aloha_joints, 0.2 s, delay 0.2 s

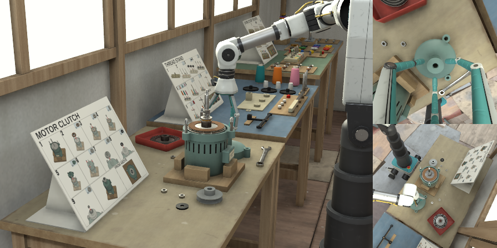R joints 65 72 -86 90 -98 70 0, 465 -420 93, 0 0 -100, -94 -33 0, 63, tips 0 -38 199, 33 19 200, -33 19 200. Torso joints 405. Base. Camera 59 1417 696, 28 -91 -29, -96 -29 1
[1.143, 1.254, -1.498, 1.571, -1.717, 1.225, 0.003, 0.36, 0.000, -0.038, 0.199, 0.033, 0.019, 0.200, -0.033, 0.019, 0.200, 0.405, 0.000, 0.000, 0.000]

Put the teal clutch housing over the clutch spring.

[1.128, 1.229, -1.542, 1.533, -1.720, 1.166, -0.003, 0.36, 0.000, -0.039, 0.199, 0.033, 0.020, 0.200, -0.033, 0.019, 0.200, 0.407, 0.000, 0.000, 0.000]
